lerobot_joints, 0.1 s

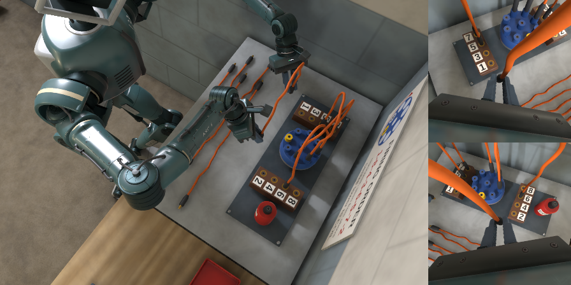R joints 109 35 -105 108 73 -71 63, 535 -111 196, 53 4 -85, 21 -97 9, 14. L joints 84 36 -82 79 89 -62 -17, 615 118 144, 34 -42 -85, -84 -53 -7, 14. Torso joints 330. Base. Camera 481 -600 1139, -6 42 -90, 98 21 3
{"right_j1.pos": 109.1, "right_j2.pos": 35.1, "right_j3.pos": -104.6, "right_j4.pos": 107.5, "right_j5.pos": 73.0, "right_j6.pos": -70.6, "right_j7.pos": 63.2, "right_grip.pos": 13, "left_j1.pos": 84.1, "left_j2.pos": 35.8, "left_j3.pos": -81.6, "left_j4.pos": 79.2, "left_j5.pos": 89.4, "left_j6.pos": -62.0, "left_j7.pos": -17.3, "left_grip.pos": 13, "t1.pos": 330.2, "forward.pos": 0.0, "left.pos": 0.0, "turn_left.pos": 0.0}

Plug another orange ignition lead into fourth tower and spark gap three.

{"right_j1.pos": 105.9, "right_j2.pos": 24.8, "right_j3.pos": -102.8, "right_j4.pos": 95.8, "right_j5.pos": 70.7, "right_j6.pos": -70.2, "right_j7.pos": 70.9, "right_grip.pos": 0, "left_j1.pos": 82.8, "left_j2.pos": 36.7, "left_j3.pos": -80.5, "left_j4.pos": 78.7, "left_j5.pos": 89.2, "left_j6.pos": -59.3, "left_j7.pos": -11.8, "left_grip.pos": 0, "t1.pos": 330.5, "forward.pos": 0.1, "left.pos": 0.1, "turn_left.pos": 0.0}
